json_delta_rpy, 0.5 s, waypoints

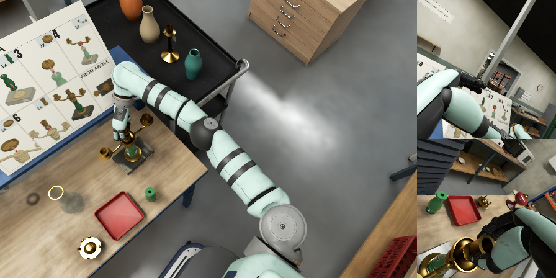R 575 -236 1084, 0 0 -100, -31 95 0, 19, tips 13 24 104, 20 55 105, 5 56 105. L 432 229 1434, -3 -100 -6, -96 4 -27, 81, tips 13 10 103, 18 -89 104, 3 -89 105. Base. Camera 188 -22 1952, 17 -39 -91, -80 -59 11

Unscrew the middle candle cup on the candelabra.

{"right": {"position": {"x": 0.5, "y": 0.7, "z": 0.6}, "rotation": {"roll": -0.1, "pitch": 0.0, "yaw": -39.7}, "grip": 0.34, "thumb": {"thumb_x": 0.1, "thumb_y": -5.0, "thumb_z": 0.4}, "index": {"index_x": 0.3, "index_y": 6.0, "index_z": 0.3}, "middle": {"middle_x": 0.0, "middle_y": 4.9, "middle_z": 0.1}}, "left": {"position": {"x": 0.2, "y": 0.1, "z": -0.1}, "rotation": {"roll": -0.2, "pitch": 0.2, "yaw": 0.2}}, "base": {"forward": 0.0, "left": -0.1, "turn_left": 0.0}}
